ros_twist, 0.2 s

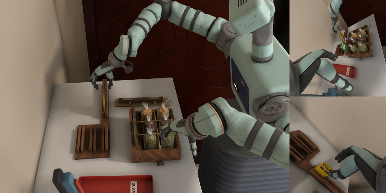R 621 -135 153, 5 0 -100, 100 0 5, 36, tips 12 15 105, 18 63 105, 4 64 105. L 396 267 251, 1 0 -100, -71 71 -1, 81, tips 13 10 103, 18 -89 104, 3 -89 106. Base. Camera 545 837 923, -7 -76 -65, -100 9 0

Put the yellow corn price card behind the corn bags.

right_twist: {linear: {x: 0.014, y: -0.022, z: -0.042}, angular: {x: 0.00, y: 0.01, z: 0.00}}
right_gripper: {position: 0.036}
right_thumb: {thumb_x: 0.000, thumb_y: 0.000, thumb_z: 0.000}
right_index: {index_x: 0.000, index_y: 0.000, index_z: 0.000}
right_middle: {middle_x: 0.000, middle_y: 0.000, middle_z: 0.000}
left_twist: {linear: {x: 0.000, y: 0.000, z: 0.000}, angular: {x: 0.00, y: 0.00, z: 0.00}}
left_gripper: {position: 0.081}
left_thumb: {thumb_x: 0.000, thumb_y: 0.000, thumb_z: 0.000}
left_index: {index_x: 0.000, index_y: 0.000, index_z: 0.000}
left_middle: {middle_x: 0.000, middle_y: 0.000, middle_z: 0.000}
cmd_vel: {linear: {x: 0.000, y: 0.000}, angular: {z: 0.00}}
